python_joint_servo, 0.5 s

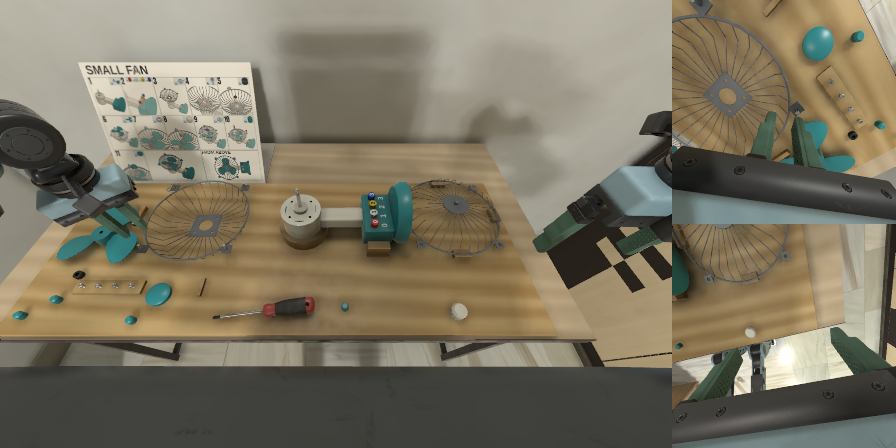R joints 126 79 -81 130 -79 100 -126, 373 -351 226, 1 0 -100, -2 -100 0, 110. L joints 100 71 -70 108 84 -93 71, 470 404 124, 0 -1 -100, -58 81 -1, 21. Torso joints 364. Base. Head 0 55. Camera 201 0 515, 58 0 -82, 0 -100 0
right.servo_j([2.207, 1.372, -1.414, 2.268, -1.386, 1.752, -2.201])
right.gripper.move(0.110)
left.servo_j([1.749, 1.240, -1.222, 1.877, 1.475, -1.616, 1.237])
left.gripper.move(0.021)
torso.move(0.364)
base.move(0.000, 0.000, 0.000)
head.move(0.001, 0.954)

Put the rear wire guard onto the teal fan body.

right.servo_j([2.208, 1.371, -1.414, 2.269, -1.386, 1.752, -2.200])
left.servo_j([1.726, 1.282, -1.215, 1.857, 1.476, -1.598, 1.337])
